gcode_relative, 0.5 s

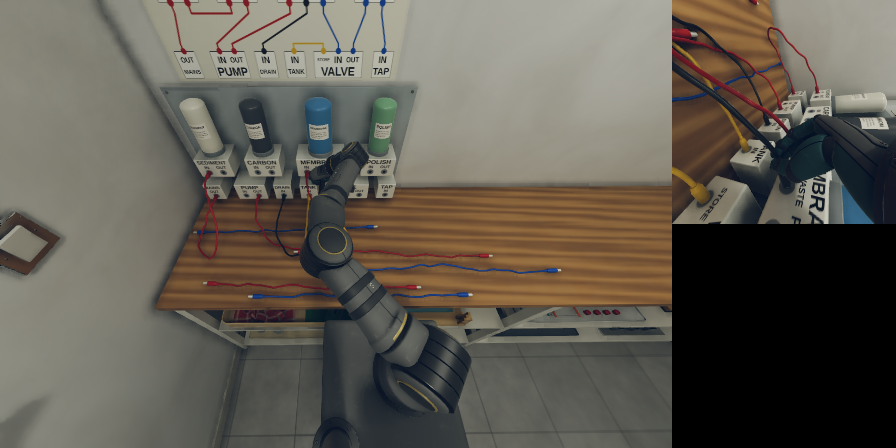R 629 214 999, 53 1 -85, -1 100 0, 1, tips 12 33 103, 20 43 104, 5 49 105. Base. Head 0 52. Camera 13 160 1538, 62 0 -79, 0 -100 0

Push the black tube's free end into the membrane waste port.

G91 G1 X11.3 Y-1.6 Z-0.3 A0.0 B0.0 C0.0 S0.0
M100 (thumb) -1.0 -10.9 6.1
M100 (index) 1.4 5.2 3.0
M100 (middle) 0.5 5.8 3.5
M100 (base) -0.3 -0.1 0.0
